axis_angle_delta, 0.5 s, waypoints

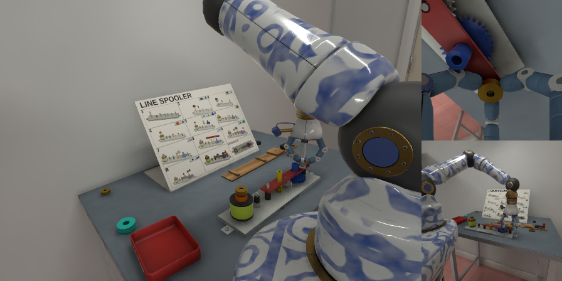R 179 -409 848, 1 1 -100, 2 -100 -1, 24, tips 0 -21 132, 16 10 131, -17 10 131. Base. Camera 131 288 1185, 43 -83 -35, -90 -43 -8

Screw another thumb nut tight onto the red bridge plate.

position: 0.0 0.0 0.0; rotation: -0.01 -0.01 1.00 58.0; gripper: 2.6; thumb: 0.0 -0.2 0.0; index: 0.2 0.0 0.0; middle: 0.1 0.0 0.0
base: 0.0 0.0 0.0
